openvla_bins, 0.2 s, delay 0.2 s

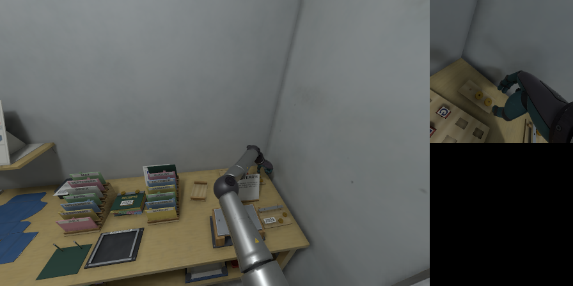R 328 203 975, 0 85 53, 97 -13 20, 39, tips 15 20 125, 23 74 125, 7 74 125, -10 40 67, -22 39 60. Base. Camera 785, 0 -84 -54

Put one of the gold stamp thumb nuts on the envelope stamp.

128 129 129 128 129 128 103 128 128 128 128 128 128 128 128 128 128 128 128 128 128 128 128 128 128
